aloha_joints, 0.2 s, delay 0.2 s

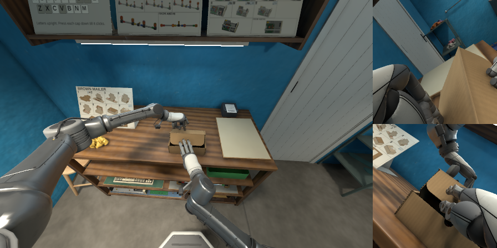R joints -1 13 -52 111 -43 -49 54, 501 8 873, 51 15 -85, 81 24 53, 40, tips 30 105 101, 29 155 104, 5 167 109, -19 157 104. L joints 61 41 -66 85 109 -35 -45, 689 19 940, 7 -33 -94, -19 92 -34, 0, tips 22 -47 87, 19 -51 134, 7 -47 81, -11 -43 72. Torso joints 801. Base. Head 1 43. Camera 137 1 1505, 73 1 -69, 1 -100 0
[1.063, 0.709, -1.155, 1.488, 1.898, -0.611, -0.782, 0.00, 0.022, -0.047, 0.087, 0.019, -0.051, 0.134, 0.007, -0.047, 0.081, -0.011, -0.043, 0.072, -0.010, 0.218, -0.913, 1.936, -0.747, -0.848, 0.935, 0.39, 0.030, 0.105, 0.101, 0.029, 0.155, 0.104, 0.005, 0.167, 0.109, -0.019, 0.157, 0.104, 0.801, 0.000, 0.000, 0.000, 0.010, 0.753]

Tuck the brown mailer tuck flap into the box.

[1.063, 0.708, -1.154, 1.486, 1.900, -0.612, -0.784, 0.00, 0.023, -0.047, 0.087, 0.018, -0.053, 0.135, 0.007, -0.047, 0.081, -0.011, -0.043, 0.072, 0.010, 0.201, -0.860, 1.806, -0.816, -0.716, 1.025, 0.38, 0.030, 0.105, 0.101, 0.029, 0.154, 0.105, 0.004, 0.165, 0.111, -0.019, 0.156, 0.105, 0.802, 0.000, 0.000, 0.000, 0.009, 0.754]
